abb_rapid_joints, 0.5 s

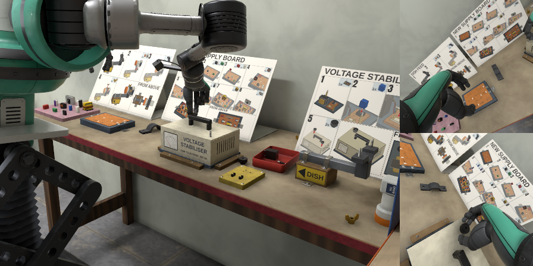R joints 97 43 -108 101 60 -41 42, 553 -87 830, 0 -1 -100, 86 52 -1, 31, tips 15 24 124, 24 70 125, 6 70 126, -10 40 65, -22 39 58. L joints 83 81 -73 134 59 -71 57, 448 244 953, 0 0 -100, -100 1 0, 43, tips 15 -18 124, 24 -76 126, 6 -76 125, -10 -40 66, -22 -39 60. Torso joints 228. Base. Camera -419 -914 1192, 73 60 -32, 64 -77 1
T_ROB_R: MoveAbsJ [97.2,43.1,-108.2,100.8,60.2,-41.2,42.0], vmax, fine, tool0;
T_ROB_R: g_MoveTo 31.2;
T_ROB_R: Set_thumb [14.7,23.7,124.4];
T_ROB_R: Set_index [23.9,69.9,125.5];
T_ROB_R: Set_middle [6.4,69.8,125.5];
T_ROB_R: Set_ring [-9.8,40.2,64.8];
T_ROB_R: Set_little [-21.7,39.2,58.1];
T_ROB_L: MoveAbsJ [82.6,80.8,-73.0,134.5,59.1,-71.3,57.3], vmax, fine, tool0;
T_ROB_L: g_MoveTo 43.3;
T_ROB_L: Set_thumb [14.9,-17.7,124.5];
T_ROB_L: Set_index [24.0,-76.1,125.6];
T_ROB_L: Set_middle [6.0,-75.9,125.3];
T_ROB_L: Set_ring [-9.9,-39.8,65.8];
T_ROB_L: Set_little [-21.6,-38.7,59.5];
Set_torso [227.7];
Set_base [0.0,0.0,0.0];

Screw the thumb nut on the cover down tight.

T_ROB_R: MoveAbsJ [89.0,41.2,-96.1,84.4,106.2,-45.8,-37.6], vmax, fine, tool0;
T_ROB_R: g_MoveTo 31.3;
T_ROB_R: Set_thumb [14.4,23.6,124.2];
T_ROB_R: Set_index [23.9,70.7,125.3];
T_ROB_R: Set_ring [-9.8,40.2,66.1];
T_ROB_R: Set_little [-20.9,39.5,59.0];
T_ROB_L: MoveAbsJ [82.7,80.8,-73.0,134.5,59.1,-71.4,57.3], vmax, fine, tool0;
T_ROB_L: g_MoveTo 42.8;
T_ROB_L: Set_thumb [15.0,-18.7,124.5];
T_ROB_L: Set_index [23.9,-75.9,125.5];
T_ROB_L: Set_middle [6.0,-76.0,125.3];
T_ROB_L: Set_ring [-9.9,-39.5,65.6];
T_ROB_L: Set_little [-21.4,-38.9,58.9];
